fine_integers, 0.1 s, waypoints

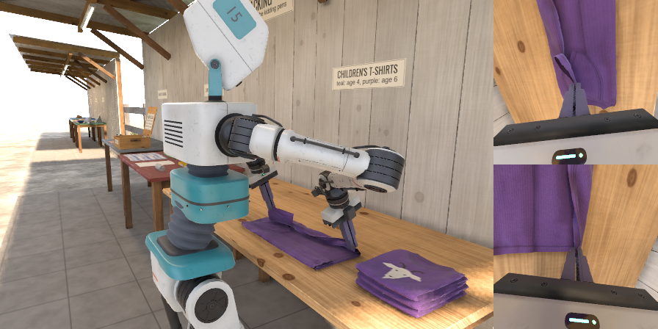R 462 -214 47, 41 0 -91, 91 0 41, 4. L 378 145 96, 36 0 -93, -93 0 -36, 3. Base. Camera -371 -959 506, 49 85 -18, 87 -50 0
46214,-21447,4681,19883,19899,4279,414,37849,14474,9604,-20198,20212,-3754,265,0,0,0

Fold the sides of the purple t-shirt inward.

45668,-21427,3942,19544,19550,4849,230,35785,14405,6612,-19894,19918,-4169,109,14,-4,0
